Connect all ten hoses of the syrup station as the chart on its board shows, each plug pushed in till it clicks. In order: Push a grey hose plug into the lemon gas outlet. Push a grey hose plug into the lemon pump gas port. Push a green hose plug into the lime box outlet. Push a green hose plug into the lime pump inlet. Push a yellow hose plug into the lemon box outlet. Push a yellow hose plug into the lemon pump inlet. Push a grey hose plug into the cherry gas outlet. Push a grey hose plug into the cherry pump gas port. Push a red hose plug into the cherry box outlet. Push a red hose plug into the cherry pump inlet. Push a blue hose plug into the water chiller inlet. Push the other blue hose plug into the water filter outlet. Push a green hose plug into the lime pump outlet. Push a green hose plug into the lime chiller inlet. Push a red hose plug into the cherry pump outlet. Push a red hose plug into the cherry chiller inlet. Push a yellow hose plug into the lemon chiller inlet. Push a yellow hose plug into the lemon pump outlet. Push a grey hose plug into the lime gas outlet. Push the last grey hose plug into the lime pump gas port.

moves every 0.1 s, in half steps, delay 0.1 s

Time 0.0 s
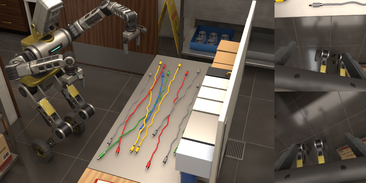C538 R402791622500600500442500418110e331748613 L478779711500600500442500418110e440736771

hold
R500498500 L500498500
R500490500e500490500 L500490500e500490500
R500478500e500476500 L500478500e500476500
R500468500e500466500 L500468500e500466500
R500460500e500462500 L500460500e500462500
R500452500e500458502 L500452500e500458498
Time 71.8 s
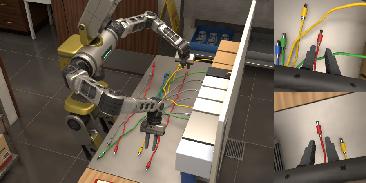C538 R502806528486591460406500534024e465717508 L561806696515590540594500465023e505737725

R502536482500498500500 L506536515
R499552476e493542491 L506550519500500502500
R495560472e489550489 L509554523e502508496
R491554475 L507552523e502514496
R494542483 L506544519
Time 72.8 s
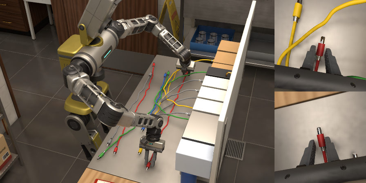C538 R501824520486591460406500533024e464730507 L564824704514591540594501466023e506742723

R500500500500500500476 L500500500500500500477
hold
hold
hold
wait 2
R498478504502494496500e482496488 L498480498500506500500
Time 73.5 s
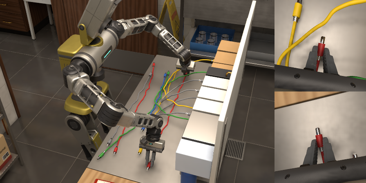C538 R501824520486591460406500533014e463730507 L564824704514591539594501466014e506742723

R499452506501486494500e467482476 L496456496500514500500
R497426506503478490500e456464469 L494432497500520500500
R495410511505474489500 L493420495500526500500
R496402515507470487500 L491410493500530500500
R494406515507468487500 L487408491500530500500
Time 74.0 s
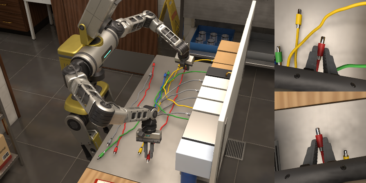C538 R500809522499592462402506518014e454723500 L563811703520591537588500452014e502736728

R498412516507468487500 L486412487500532500500
R502420518505468487500 L484420484500532502500
R508430519505468487500 L484428482500532502500
R514438518507468487500 L481434478500532500500
R518446518506468485500 L483442474500532500500
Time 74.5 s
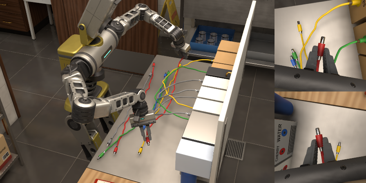C538 R500786526521593470402518489014e439714495 L559788699530591529570500428014e493728735

R520454520506468485500e465488494 L485450472500532500500
R520462520507468487500e469490496 L489458471500532502500
R518470520507468487500 L492464469498534502500
R518478520506468485500 L494470466498534500500
R519484522506468485500 L496476466500532500500
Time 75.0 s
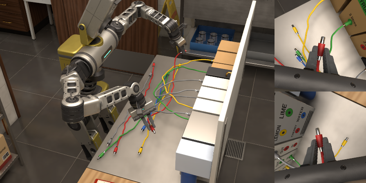C538 R505774532540590485413532462014e430711493 L555775691537591519544500410014e489725737

R519492522507468487500 L502482464500532500500
R519498522509468487500 L506488461500532500500
R519504522508468485500 L508494461500532500500
R519508522506468485500 L509498459498534502500
R519514524507466487500 L511504458498534502500
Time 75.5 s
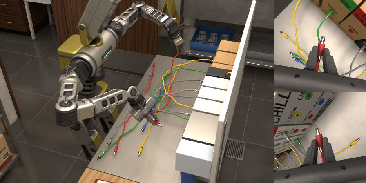C538 R511772538554584505434546441014e424715492 L556770681542591507515501401014e491725736

R517520524507466487500 L513508458500532500500
R519528528506468485500 L515514456500532500500
R524538533506470485500e520510500 L519522456500532500500
R539552540505472489500 L527536453500532500500
R553566542505478491500 L533552454498530500500
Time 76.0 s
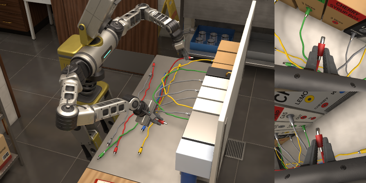C538 R516779546560576527461557428014e425719492 L560773669541591493483500401014e497728733

R559574541504486496500 L536568460498522500500e533522472
R561574537502494498500 L537578470500514500500e531524472
R563574537 L538580477e531526470
R563574537 L536584484500502500500
R558568533 L533580486
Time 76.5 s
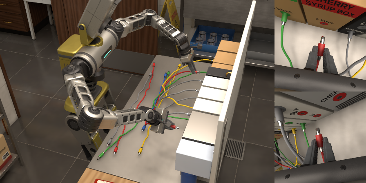C538 R532798557559572536473560425014e448727497 L570792660539591486466500406014e506735725

R552562530 L529574489
R539546524 L523554491
R526530515 L515536494
R513514507 L506516499
L500504500
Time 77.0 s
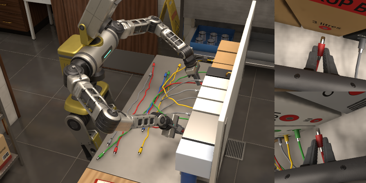C538 R543812564559572536473560425014e461738506 L577808657539591486465500406014e511742719

hold
hold
hold
R506500497 L508500497502500504500
R511498493 L515500494503500508500
R513500492 L519498492503500508500
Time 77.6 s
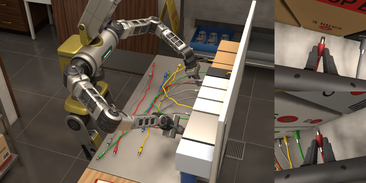C538 R545813564559572536472560425014e462738507 L578810657538592486466500406014e512743718

R511500495 L515498494503500506500
R508498497 L507498495502500504500
hold
hold
hold
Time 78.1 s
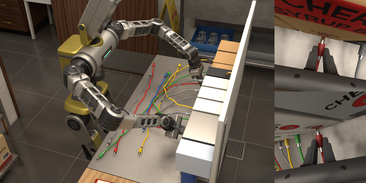C538 R547813563559572536472560425014e464737508 L581810655533594488466500406014e515743714

hold
hold
hold
hold
R504500498 L506500499
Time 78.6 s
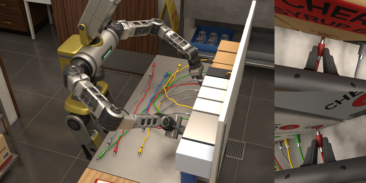C538 R547813563559572536472560425014e464737508 L581810655533594488466500406014e515743714

R507500495e515482508 L510500497
R512500497500498502500e519480512 L511500495498502500500
R512500497e515488510 L510500497
R506500497500500500500e504498504 L508498497
Re502500502 L506498497
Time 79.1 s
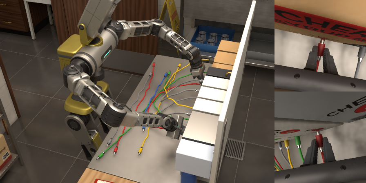C538 R549813562558573537472560425014e467733510 L583810655533594487465500406014e516744712

hold
hold
R513500492 L511498495
R523498487500502498500e509500507 L519496492498500496500
R532494482498504496500e502510504 L527494489497500494500
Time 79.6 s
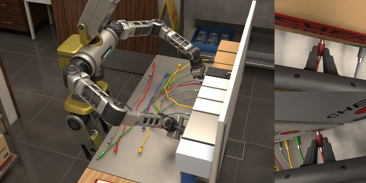C538 R549813562558573537472560425014e467733510 L583810655532594487465500406014e516743712

R536492480497506494500e502514504 L531492488497498492500
R541490475497508490500 L535490488495498489500
R549488472499508488500 L541488485
R547488472503506488500e500512502 L539488485489500491500
R542490479509506487500e492520497 L537490486483500492500
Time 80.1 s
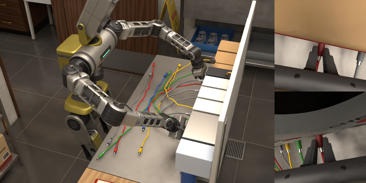C538 R552813561559572536472560425014e468734511 L585809654533594487465499406014e517744710

R542492481516506484500e485534496 L533492486477498495500
R542492481520506484500 L531492486475498497500
R542492483516506484500 L531492486477500497500
R542492481512508484500 L531492486481500496500
hold
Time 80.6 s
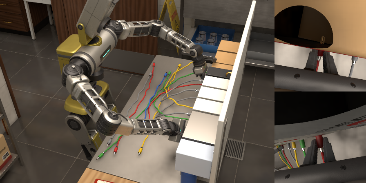C538 R552813561562563546476572435015e462744509 L586810653529592473466483408014e516745712

hold
hold
R533494486499506492500 L523494489495500493500
R521496490500504496500 L515496492498500496500
R511498495500502498500 L509498495498500498500
R504500498500500500500 L506500497500500498500
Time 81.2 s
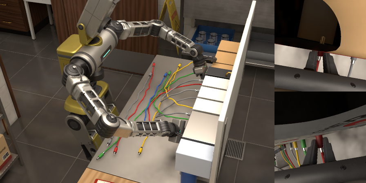C538 R552813561562562548476573436015e460747508 L586810653528592471466481408014e515745712

R504500498 L504500498
R504500498500500500510 L506500497500500498510
R504500498500500500509 L506500497498500500509
hold
hold
